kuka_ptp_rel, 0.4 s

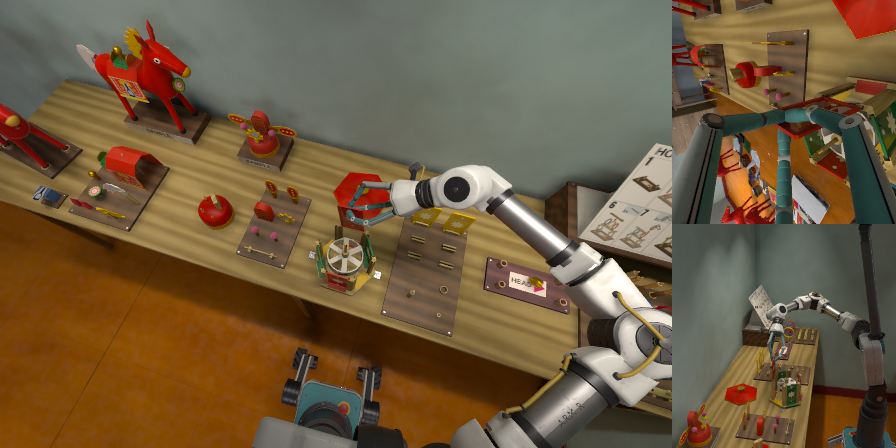R joints 124 44 -106 97 -43 52 -19, 598 52 243, 3 72 -69, -54 -57 -62, 0, tips 0 -4 199, 4 3 199, -8 5 199. Torso joints 175. Base. Camera 248 7 934, 40 10 -91, 23 -97 0

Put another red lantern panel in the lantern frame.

PTP_REL {A1 -5.23, A2 4.17, A3 0.97, A4 2.82, A5 1.17, A6 -4.54, A7 -5.41}
GRIP(18.9)
